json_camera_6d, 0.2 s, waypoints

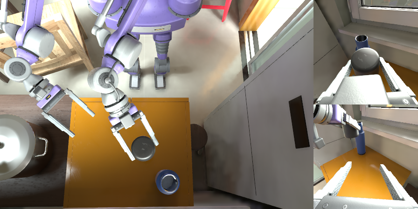R -243 61 784, 67 67 31, -69 72 -7, 80. L -40 132 730, 43 83 35, -85 51 -16, 71. Camera 1003, 2 -26 -97
{"right": {"position": [-0.243, 0.061, 0.784], "rotation": [0.274, 0.166, -0.947, -0.691, 0.719, -0.074], "gripper": 0.080}, "left": {"position": [-0.040, 0.132, 0.730], "rotation": [0.307, 0.229, -0.924, -0.847, 0.509, -0.155], "gripper": 0.071}}

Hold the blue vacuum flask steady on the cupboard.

{"right": {"position": [-0.208, 0.103, 0.813], "rotation": [0.266, 0.098, -0.959, -0.689, 0.715, -0.118], "gripper": 0.080}, "left": {"position": [-0.020, 0.146, 0.694], "rotation": [0.385, 0.164, -0.908, -0.735, 0.649, -0.195], "gripper": 0.062}}
